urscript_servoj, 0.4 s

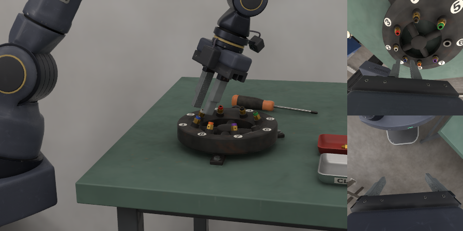R joints -31 26 21 75 -21 97 52, 377 11 295, 0 0 -100, 0 100 0, 110. L joints 53 11 -18 94 -3 79 -147, 169 527 83, -12 -36 -93, 97 16 -19, 26. Torso joints 466. Camera 1119 -15 408, -85 43 -30, 45 89 -2
servoj([-0.5435, 0.4490, 0.3726, 1.3035, -0.3744, 1.6959, 0.9091]) # right
rq_move(0) # right
servoj([0.9258, 0.1925, -0.3084, 1.6395, -0.0533, 1.3773, -2.5718]) # left
rq_move(195) # left
set_torso([0.466])

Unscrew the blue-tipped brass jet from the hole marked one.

servoj([0.9278, 0.2017, -0.3091, 1.6973, -0.0525, 1.3053, -2.5708]) # left
rq_move(214) # left
